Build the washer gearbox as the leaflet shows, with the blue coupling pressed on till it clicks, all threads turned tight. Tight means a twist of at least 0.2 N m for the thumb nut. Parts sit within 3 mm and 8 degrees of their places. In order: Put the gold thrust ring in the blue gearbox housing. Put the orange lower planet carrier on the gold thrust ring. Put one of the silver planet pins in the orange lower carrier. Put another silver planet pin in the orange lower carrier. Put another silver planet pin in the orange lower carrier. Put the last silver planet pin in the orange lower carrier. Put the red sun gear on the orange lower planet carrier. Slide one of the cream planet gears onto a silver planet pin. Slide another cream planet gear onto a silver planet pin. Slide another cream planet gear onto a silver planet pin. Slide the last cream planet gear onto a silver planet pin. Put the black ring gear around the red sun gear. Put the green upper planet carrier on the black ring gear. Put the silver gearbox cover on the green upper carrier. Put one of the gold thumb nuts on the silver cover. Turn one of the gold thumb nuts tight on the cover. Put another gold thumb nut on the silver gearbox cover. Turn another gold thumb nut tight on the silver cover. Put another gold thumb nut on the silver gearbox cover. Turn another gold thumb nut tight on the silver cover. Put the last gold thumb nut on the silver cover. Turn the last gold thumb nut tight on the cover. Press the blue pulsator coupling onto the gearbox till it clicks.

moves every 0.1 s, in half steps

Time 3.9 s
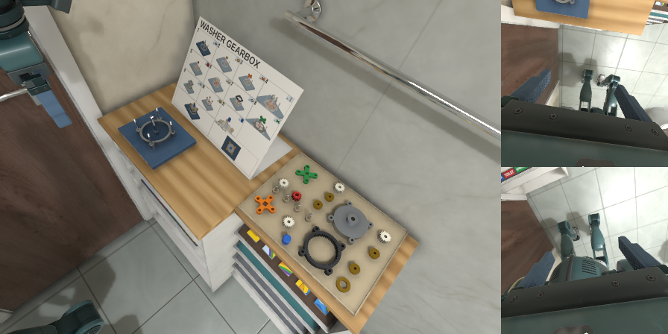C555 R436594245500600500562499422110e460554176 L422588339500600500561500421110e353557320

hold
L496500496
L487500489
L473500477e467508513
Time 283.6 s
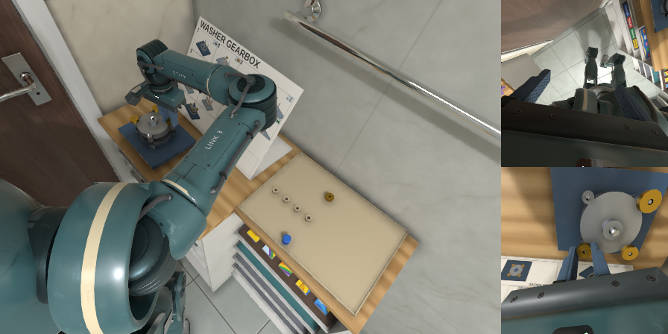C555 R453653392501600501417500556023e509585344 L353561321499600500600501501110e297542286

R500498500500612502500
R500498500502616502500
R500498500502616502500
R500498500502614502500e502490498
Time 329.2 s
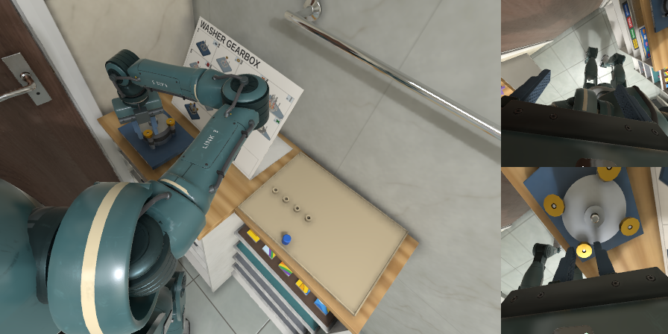C555 R439652379500600500586499551032e505587346 L353561321500600500600500501110e297542286

R500500500500474500500
hold
R500500500500500500481
hold
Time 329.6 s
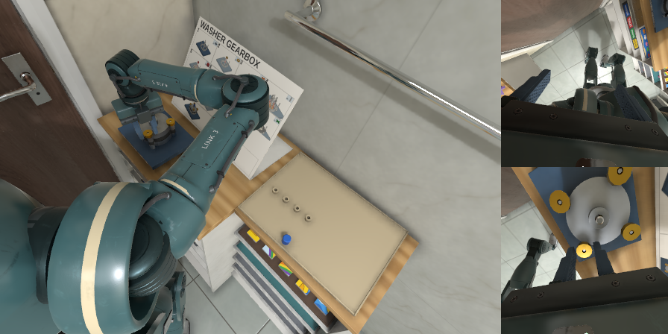C555 R439652379500600500583500556026e505587346 L353561321499600500600501501110e297542286

hold
hold
R500500500500508500500
R500500500500546500500e498490500
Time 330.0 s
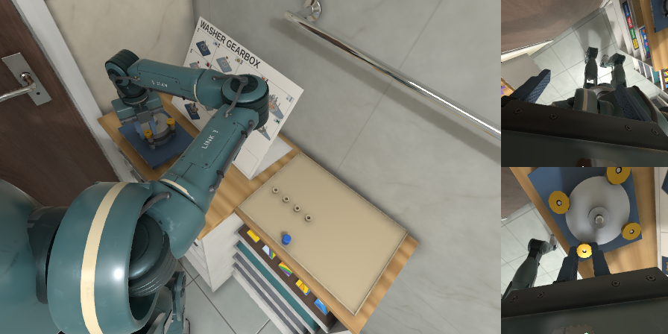C555 R439652379500600500586500551023e505587346 L353561321499600500600501501110e297542286

R500500500500588500500
R500500500500610502500
R500500500500614502500
R500500500500614502500
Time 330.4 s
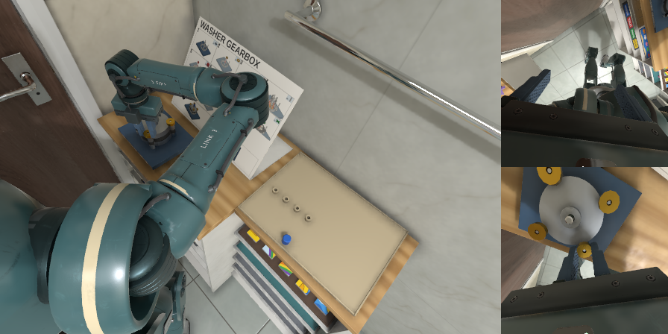C555 R439652379500600500599500485023e505586346 L353561321499600500600501501110e297542286

R500500500500616502500
R500498500500616502500
R502498500500614502500
R502498500500614502500
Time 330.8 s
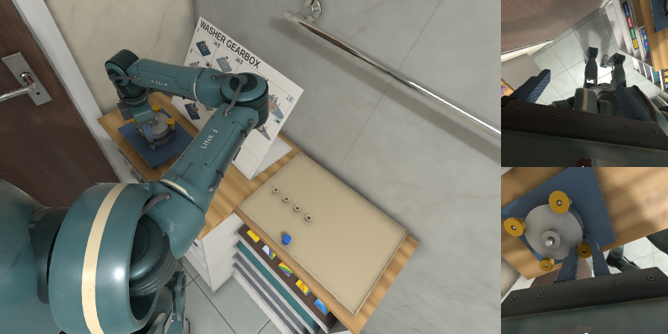C555 R439652379500600500546500411023e505586346 L353561321499600500600501501110e297542286

R502498500500614502500e500492500
R502498500502616502500
R502498500502614500500
R502498500500614500500
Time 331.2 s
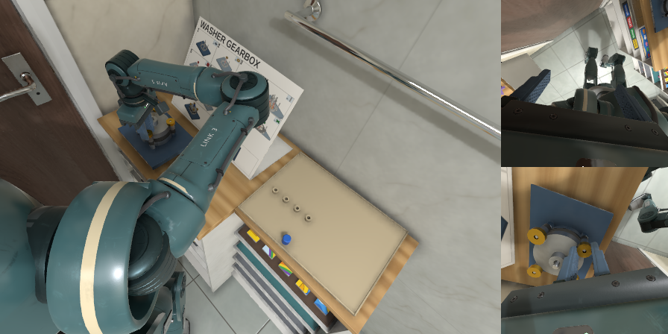C555 R439652379500600501465501406023e505585346 L353561321500600500600500501110e297541286

R502498500500616500500
R502498500500616500500
R502498500500614502500e498490500
R502498500500614502500
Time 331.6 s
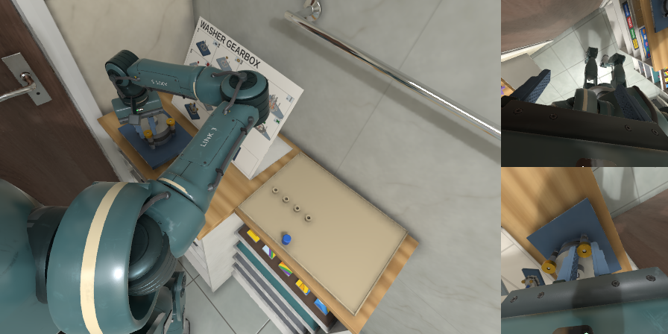C555 R439653379500600501407500463023e505585346 L353561321500600500600500501110e297541286

R502498500500616502500
R502498500500616500500
R502498500500614502500
R500498500500614502500
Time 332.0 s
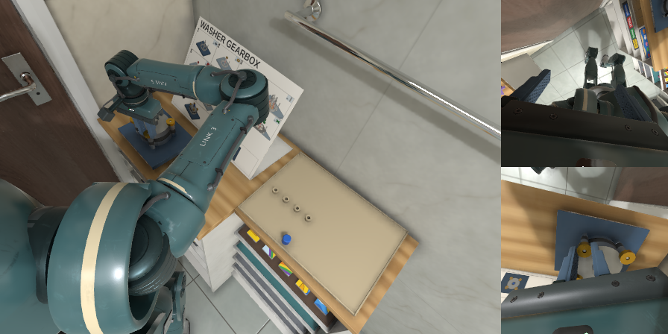C555 R439653379500600501410500545023e505584346 L353561321500600500600500501110e297542286

R500498500500614502500
R500498500500616502500
R500498500500614502500
R500498500500616502500e498490500
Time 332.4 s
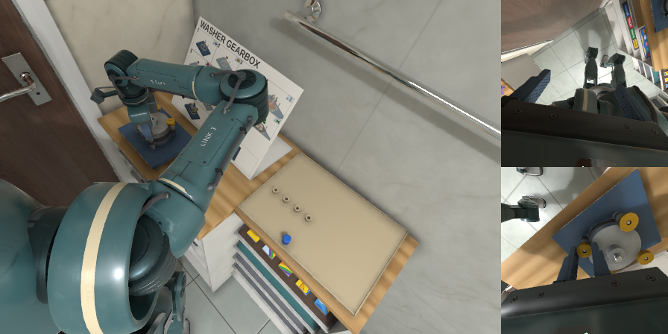C555 R439653379501600501474500596023e505584346 L353561321499600500600501501110e297542286

R500498500500606502500
R500498500500568502500
hold
hold
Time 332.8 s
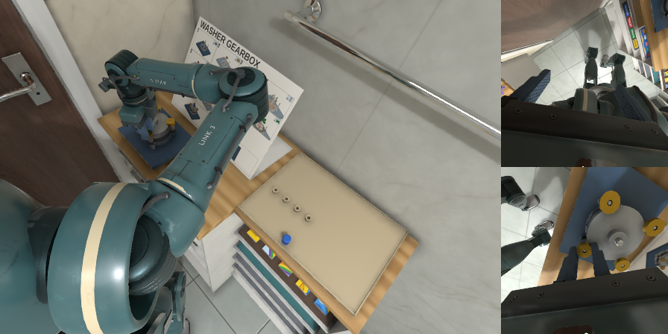C555 R439653379501600500514499599023e505583346 L353561321499600500600501501110e297542286

hold
R500498500500500500510
R500498500500500500509
hold
hold
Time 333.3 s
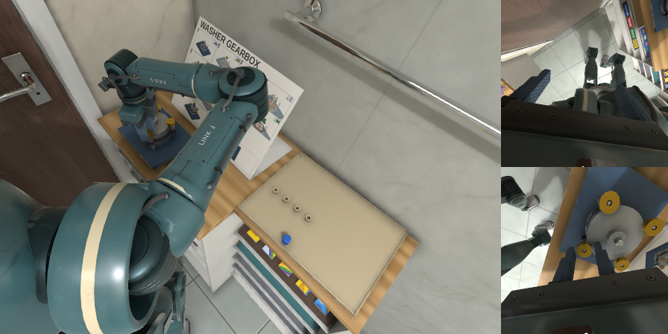C555 R439652379501600501514499599032e504583346 L353561321499600500600501501110e297542286

R500500500500474500500
R500500500500430500500
R500500500500398500500
R500502500500388500500
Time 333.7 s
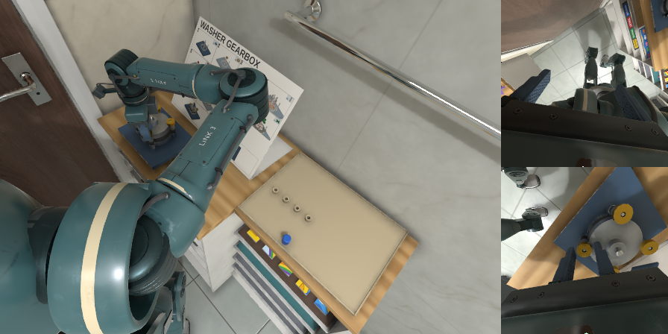C555 R439652379501600501472500596032e505584346 L353561321499600500600501501110e297542286

R500500500500386500500
R500500500502386500500
R500500500502384500500e500498500
R500500500500386498500
